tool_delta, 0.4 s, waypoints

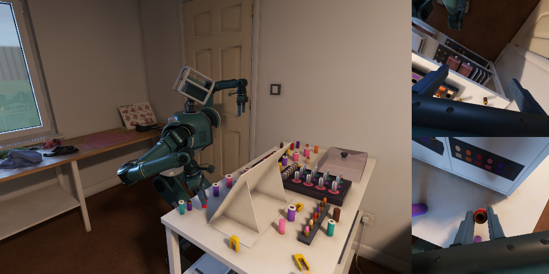R -24 534 827, 32 95 -5, -12 -2 -99, 23. L 249 325 1623, 0 100 0, 39 0 92, 110. Base. Camera 603, -1 30 96, 100 3 0

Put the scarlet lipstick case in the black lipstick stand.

R598393483498486486490 L500500500 B500500500
